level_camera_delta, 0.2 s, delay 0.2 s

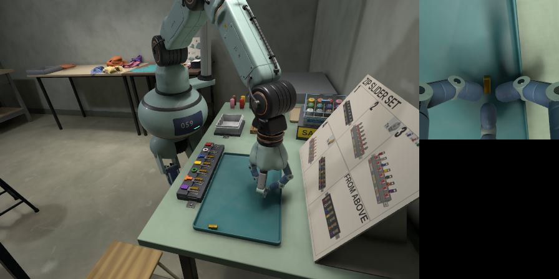R 121 413 454, -1 100 0, 53 0 -85, 17, tips 0 -16 133, 14 9 132, -14 8 133. Base. Camera 433, -4 48 88, 100 8 0

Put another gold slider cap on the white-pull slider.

R498507499500495500499t500499500i500500500m500500500 B500500500
